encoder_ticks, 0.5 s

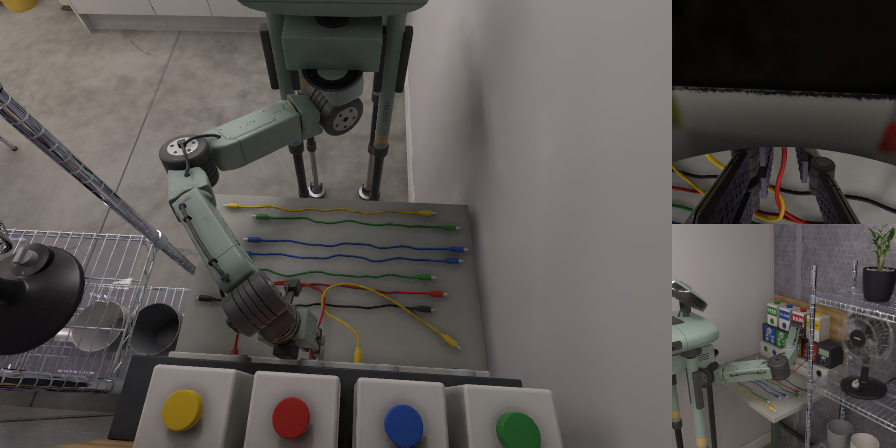R joints 55 98 -77 93 107 -89 41, 768 -13 72, 8 25 -96, 1 -97 -25, 20. Torso joints 572. Base. Camera 865 54 802, -45 -4 -89, -6 100 -2
2678,3159,1173,3110,3262,1033,2513,20,572,0,0,2048

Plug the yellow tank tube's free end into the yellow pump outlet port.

2699,3173,1200,3128,3282,1012,2523,21,572,0,0,2048
